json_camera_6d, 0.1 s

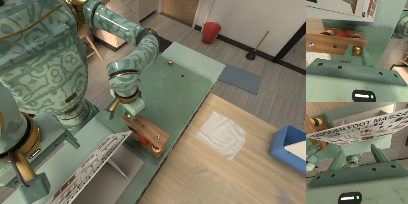R -206 125 339, -4 55 84, -58 67 -47, 80. L -83 47 569, -5 55 84, -72 -60 35, 27. Base. Camera 1552, 4 -55 -84
{"right": {"position": [-0.206, 0.125, 0.339], "rotation": [0.817, 0.502, -0.284, -0.575, 0.671, -0.468], "gripper": 0.080}, "left": {"position": [-0.083, 0.047, 0.569], "rotation": [-0.690, 0.586, -0.426, -0.722, -0.597, 0.348], "gripper": 0.027}, "base": [0.000, 0.000, 0.000]}

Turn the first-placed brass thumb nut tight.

{"right": {"position": [-0.206, 0.126, 0.339], "rotation": [0.817, 0.501, -0.286, -0.575, 0.671, -0.467], "gripper": 0.080}, "left": {"position": [-0.083, 0.047, 0.570], "rotation": [-0.844, 0.422, -0.330, -0.533, -0.721, 0.443], "gripper": 0.000}, "base": [0.000, 0.000, 0.000]}
